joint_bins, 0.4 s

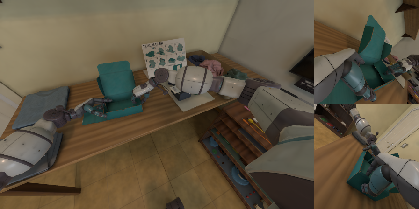R joints 85 53 -68 102 99 -44 -53, 712 -122 61, 21 21 -96, 12 96 23, 16, tips 21 32 152, 23 82 153, 8 54 86. L joints 71 45 -55 84 129 -43 0, 744 83 64, -37 -87 -34, -92 38 4, 78, tips 20 6 153, 21 -130 153, 8 -55 93. Torso joints 404. Base. Camera 213 -33 592, 60 -27 -75, -42 -91 0

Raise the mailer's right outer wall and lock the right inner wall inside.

144 123 110 130 96 115 162 2 128 131 128 127 129 129 128 128 131 128 128 128 128 128 128 128 135 128 128 128 128 128 128 128 128 128 128 128 128 128
